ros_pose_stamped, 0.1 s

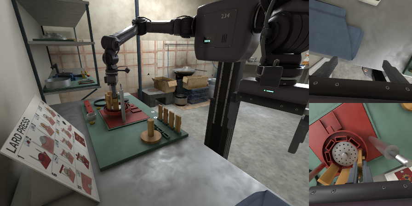R 524 -378 189, 0 0 -100, 54 84 0, 9. L 505 329 265, 0 0 -100, 0 -100 0, 110. Base. Camera 869 387 451, -61 -71 -36, -76 65 0
right_pose: {position: {x: 0.5237, y: -0.3783, z: 0.1887}, orientation: {x: -0.281, y: -0.960, z: 0.001, w: 0.001}}
right_gripper: {position: 0.0087}
left_pose: {position: {x: 0.5051, y: 0.3295, z: 0.2652}, orientation: {x: 1.000, y: 0.000, z: -0.001, w: 0.001}}
left_gripper: {position: 0.1100}
base: {forward: 0.0000, left: 0.0000, turn_left: 0.000}

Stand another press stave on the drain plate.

right_pose: {position: {x: 0.5240, y: -0.3781, z: 0.1764}, orientation: {x: -0.280, y: -0.960, z: 0.001, w: 0.001}}
right_gripper: {position: 0.0000}
left_pose: {position: {x: 0.5055, y: 0.3296, z: 0.2650}, orientation: {x: 1.000, y: 0.000, z: -0.001, w: 0.001}}
